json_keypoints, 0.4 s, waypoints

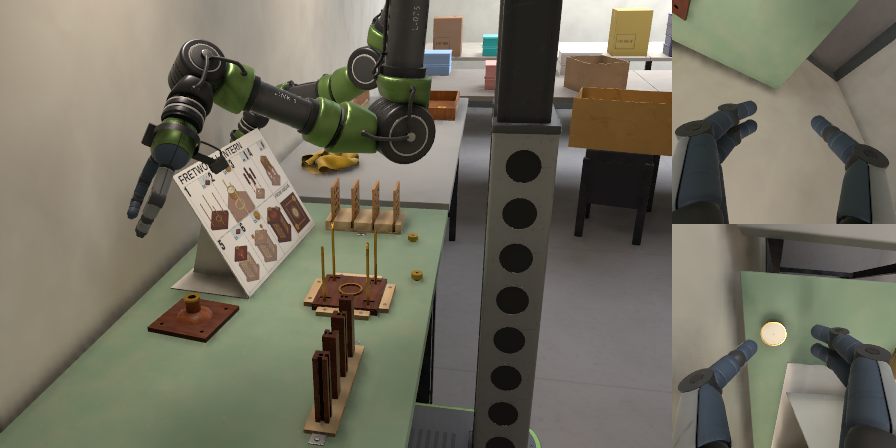R 598 -354 870, -5 -6 -100, -99 -16 6, 59, tips 0 -39 145, 12 37 147, -12 37 147. L 429 517 1106, 38 32 -87, -52 85 9, 60, tips 0 39 146, 12 -37 146, -12 -37 146. Base. Camera -47 1290 1441, 22 -90 -38, -97 -23 -3
{"right": {"points": [603.8, -347.5, 989.7, 636.5, -348.1, 867.6, 558.5, -360.7, 872.4], "thumb": [0.0, -38.7, 145.0], "index": [11.5, 37.5, 146.7], "middle": [-11.5, 37.5, 146.7]}, "left": {"points": [383.6, 478.4, 1210.4, 408.4, 550.8, 1109.8, 449.6, 483.1, 1102.7], "thumb": [0.0, 39.2, 145.6], "index": [11.5, -37.5, 146.2], "middle": [-11.5, -37.5, 146.2]}, "base": [0.0, 0.0, 0.000]}

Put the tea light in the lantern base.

{"right": {"points": [610.7, -342.7, 923.2, 651.1, -341.0, 803.4, 571.5, -345.4, 803.1], "thumb": [0.0, -39.0, 145.0], "index": [11.5, 38.5, 146.2], "middle": [-11.5, 38.5, 146.2]}, "left": {"points": [383.6, 478.3, 1210.4, 408.3, 550.8, 1109.8, 449.6, 482.9, 1102.7], "thumb": [0.0, 39.1, 144.8], "index": [11.5, -37.8, 146.2], "middle": [-11.5, -37.8, 146.2]}, "base": [-0.1, -0.1, 0.000]}
